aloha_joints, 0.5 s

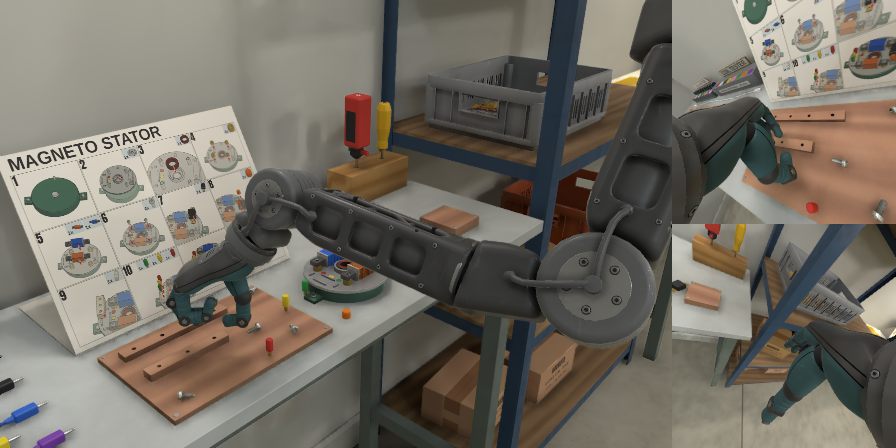R joints 77 31 -103 130 33 -91 103, 384 -29 169, 0 0 -100, 100 1 0, 96, tips 15 -12 123, 21 106 124, 4 106 125, -13 107 122. L joints -25 25 50 97 15 -65 33, 244 740 48, 0 1 -100, -34 -94 0, 16, tips 17 -25 106, 17 -68 108, 7 -43 74, -10 -40 66. Torso joints 468. Base. Camera -501 780 529, 88 -25 -41, -27 -96 1
[-0.436, 0.431, 0.875, 1.695, 0.266, -1.135, 0.573, 0.16, 0.017, -0.025, 0.106, 0.017, -0.068, 0.108, 0.007, -0.043, 0.074, -0.010, -0.040, 0.066, 1.346, 0.544, -1.794, 2.277, 0.574, -1.589, 1.806, 1.00, 0.015, -0.012, 0.123, 0.021, 0.106, 0.124, 0.004, 0.106, 0.125, -0.013, 0.107, 0.122, 0.468, 0.000, 0.000, 0.000]

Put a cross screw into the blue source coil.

[-0.277, 0.482, 0.649, 1.678, 0.198, -1.171, 0.610, 0.16, 0.017, -0.025, 0.106, 0.017, -0.068, 0.108, 0.007, -0.043, 0.074, -0.010, -0.040, 0.066, 1.346, 0.545, -1.794, 2.278, 0.575, -1.588, 1.805, 1.00, 0.015, -0.012, 0.123, 0.021, 0.106, 0.124, 0.004, 0.106, 0.125, -0.013, 0.107, 0.122, 0.468, 0.000, 0.000, 0.000]
